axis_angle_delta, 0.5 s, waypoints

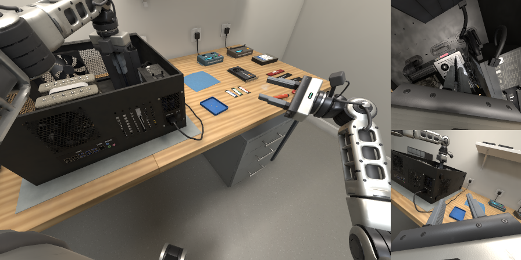R 568 -84 166, 32 95 0, 82 -28 51, 50. L 596 427 155, 6 2 -100, 12 -99 -1, 8. Camera 118 20 409, 68 18 -71, 25 -97 0

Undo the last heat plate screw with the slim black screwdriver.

right position: 0.0 0.0 0.0; rotation: 0.29 0.38 0.88 0.1
left position: -0.3 0.5 -0.4; rotation: -0.06 -0.02 1.00 64.8; gripper: 0.0
